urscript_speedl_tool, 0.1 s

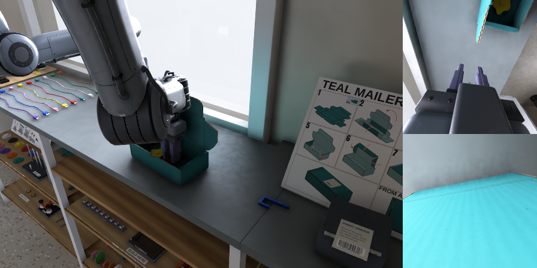R -99 539 771, 1 100 0, 74 -1 -68, 25. L -223 425 956, 0 100 0, -67 0 -74, 30. Base. Camera 565, -1 52 86, 100 2 0

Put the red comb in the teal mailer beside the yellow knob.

speedl(in_tool([0.005, 0.004, 0.015, 0.00, 0.00, 0.00]), a=5) # right
rq_move(148) # right
speedl(in_tool([0.000, 0.000, 0.000, 0.00, 0.00, 0.00]), a=5) # left
rq_move(174) # left
set_base([0.000, 0.000, 0.00])
